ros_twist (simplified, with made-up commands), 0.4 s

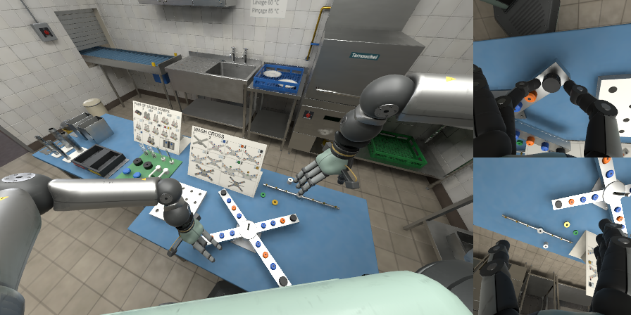R 397 -323 335, 0 0 -100, 0 100 0, 126, tips 0 -75 145, 23 74 147, 0 74 147, -23 74 147. L 340 126 88, -6 -8 -100, 63 77 -10, 34, tips 0 27 145, 23 -100 132, 0 -25 147, -23 -99 133. Base. Head -7 47. Camera 134 -10 781, 68 -8 -73, -12 -99 0

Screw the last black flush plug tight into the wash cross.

right_twist: {linear: {x: 0.000, y: 0.001, z: 0.000}, angular: {x: 0.00, y: 0.00, z: 0.00}}
right_gripper: {position: 0.126}
right_thumb: {thumb_x: 0.000, thumb_y: 0.000, thumb_z: 0.000}
right_index: {index_x: 0.000, index_y: 0.000, index_z: 0.000}
right_middle: {middle_x: 0.000, middle_y: 0.000, middle_z: 0.000}
right_ring: {ring_x: 0.000, ring_y: 0.000, ring_z: 0.000}
left_twist: {linear: {x: 0.000, y: 0.001, z: -0.004}, angular: {x: -0.01, y: 0.01, z: 0.79}}
left_gripper: {position: 0.022}
left_thumb: {thumb_x: 0.000, thumb_y: -0.012, thumb_z: 0.001}
left_index: {index_x: 0.000, index_y: 0.000, index_z: 0.000}
left_middle: {middle_x: 0.000, middle_y: 0.007, middle_z: 0.000}
left_ring: {ring_x: 0.000, ring_y: 0.000, ring_z: 0.000}
cmd_vel: {linear: {x: 0.000, y: 0.000}, angular: {z: 0.000}}
head: {pan: 0.00, tilt: 0.00}
